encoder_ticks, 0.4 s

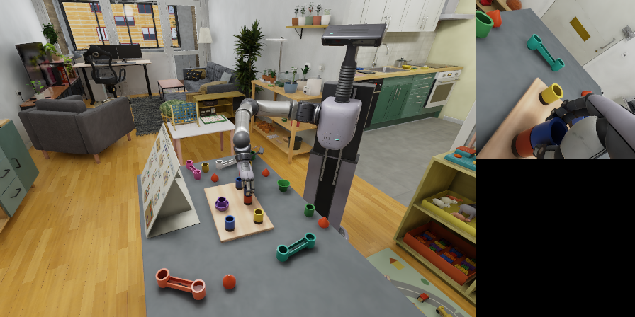R joints 104 64 67 95 -75 -43 -16, 535 -223 82, 3 2 -100, 77 64 3, 26, tips 13 18 104, 20 56 105, 5 58 105, -8 35 47. Torso joints 724. Base. Camera 1173 123 636, -74 -46 -49, -52 85 0
3231,2776,2814,3128,1191,1563,1871,26,13,18,104,20,56,105,5,58,105,-8,35,47,724,0,0,2048

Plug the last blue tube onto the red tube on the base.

3215,2768,2807,3115,1196,1579,1860,11,15,43,96,19,45,101,4,45,100,-8,35,48,723,0,0,2048
